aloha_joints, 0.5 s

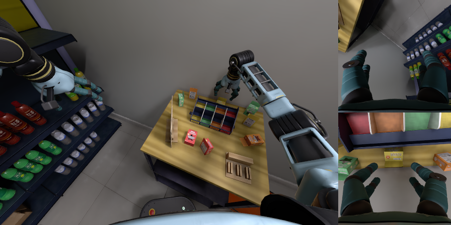R joints 60 39 -41 67 -132 97 134, 611 -376 123, 17 -11 -98, 54 84 0, 68, tips 19 -42 131, 19 42 131, -19 42 131, -19 -42 131. L joints 82 65 -55 120 83 -105 -28, 461 270 292, 34 3 -94, -20 98 -4, 112, tips 19 66 131, 19 -66 131, -19 -66 131, -19 66 131. Torso joints 729. Base. Camera 130 -9 575, 64 -7 -77, -10 -99 0
[1.433, 1.136, -0.964, 2.089, 1.454, -1.827, -0.490, 1.00, 0.019, 0.066, 0.131, 0.019, -0.066, 0.131, -0.019, -0.066, 0.131, -0.019, 0.066, 0.131, 1.053, 0.680, -0.710, 1.163, -2.309, 1.692, 2.340, 0.61, 0.019, -0.042, 0.131, 0.019, 0.042, 0.131, -0.019, 0.042, 0.131, -0.019, -0.042, 0.131, 0.729, 0.000, 0.000, 0.000]

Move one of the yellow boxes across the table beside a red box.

[1.433, 1.135, -0.965, 2.089, 1.454, -1.827, -0.490, 1.00, 0.019, 0.066, 0.131, 0.019, -0.066, 0.131, -0.019, -0.066, 0.131, -0.019, 0.066, 0.131, 1.026, 0.681, -0.714, 1.153, -2.313, 1.658, 2.337, 0.53, 0.019, -0.038, 0.131, 0.019, 0.038, 0.131, -0.019, 0.037, 0.131, -0.019, -0.037, 0.131, 0.729, 0.000, 0.000, 0.000]
